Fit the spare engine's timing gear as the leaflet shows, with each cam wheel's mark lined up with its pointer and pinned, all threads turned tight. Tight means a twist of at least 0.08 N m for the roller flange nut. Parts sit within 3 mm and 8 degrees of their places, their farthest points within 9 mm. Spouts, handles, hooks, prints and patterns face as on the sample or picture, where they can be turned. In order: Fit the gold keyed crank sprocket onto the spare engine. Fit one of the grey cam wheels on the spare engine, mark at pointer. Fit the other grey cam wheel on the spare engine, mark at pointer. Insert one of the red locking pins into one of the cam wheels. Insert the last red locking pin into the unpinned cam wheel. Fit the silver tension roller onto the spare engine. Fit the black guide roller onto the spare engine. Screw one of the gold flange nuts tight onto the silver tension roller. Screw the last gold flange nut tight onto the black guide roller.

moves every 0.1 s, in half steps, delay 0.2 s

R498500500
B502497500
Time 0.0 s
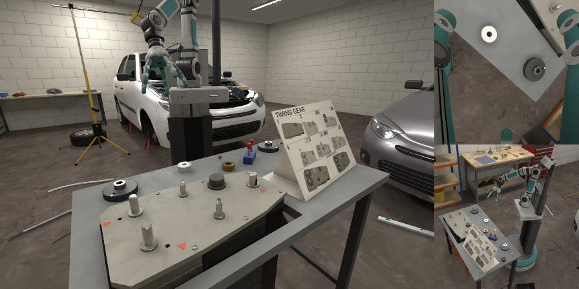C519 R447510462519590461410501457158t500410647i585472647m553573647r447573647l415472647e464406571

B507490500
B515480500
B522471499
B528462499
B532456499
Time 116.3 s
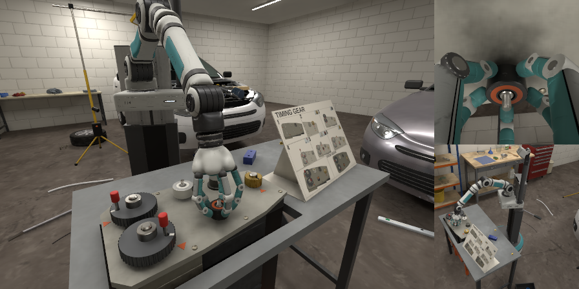C519 R500577355511597480586481453046t500470646i529491646m518525646r482526646l471490646e451456438

Rt500493501m505506500r495506501l492498500
Rt500496501i504499501m503504501r498503501l495499501
Ri501500501r500500501l498500501
hold
Rl501500500
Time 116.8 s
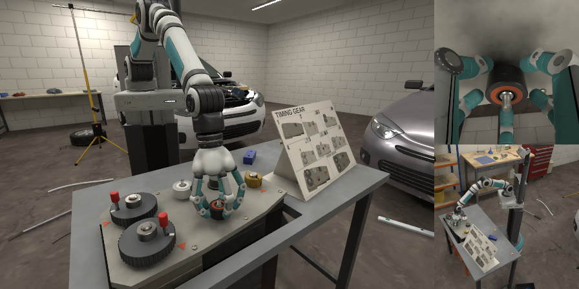C519 R500577355511597480586481453060t500462646i536488646m522531647r477531646l463488647e451456438

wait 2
R498482502
R498464502
R499438508
R498424522498500498500t500501500i498501500m499498500r501499500l502501500
R499448561497500495500t500505500i495502500m497496500r503496500l505502500
R498486599494500491500m497496500
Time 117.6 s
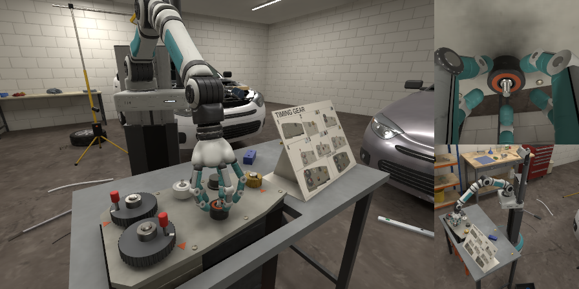C519 R500568356511597480586481453060t500462646i536488647m522531647r478531647l464488647e449448442

R498510620494498491500t500505500i495501500m497496500r503496500l505501500
R500516624494498491500t500501500i499500500m499499500r501499500l501500500
R499518626497500493500t500507497i490503496m494491496r506492496l510503496
R499518626503500496500t500501500i499500500m499499500r501499500l501500500
R500518624506498499500t500502500i497501499m498497499r502497499l503501499
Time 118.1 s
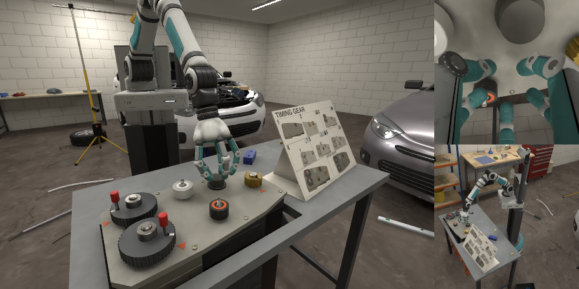C519 R501566383518595474584471455049t500468646i530490647m519526647r481526647l469490647e447431457

R500518624508498499500t500507498i489504496m493491496r507491496l511504496
R500518624510500502500t500500501i501500501m501501501r499501501l499500501
R502516624512500502500t500504499i494502498m496495498r503495498l506502498
R502516622511498504500t500496502i507498503m504506503r496506503l493498503
R500518624511498504500t500497501i505498502m503504502r497504502
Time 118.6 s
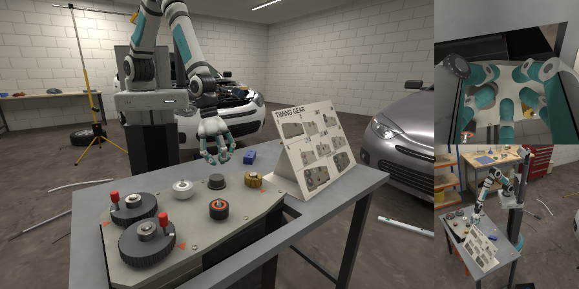C519 R501571414519596479584473454032t500474645i521493644m513519644r487519644l478493644e450426467

R502518624513500506500
R502518624512500510500i503499501
R502518622514498515500
R502518622514500515500
R502522612514500515500
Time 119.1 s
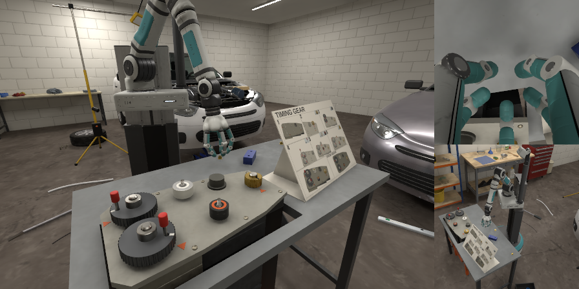C519 R502576447513599489586483452043t500470646i528491647m517524647r483524646l472491646e455423478

R501528596512500514500
R501530561508500510500
R499530526
R499520506
R498508500502500500500
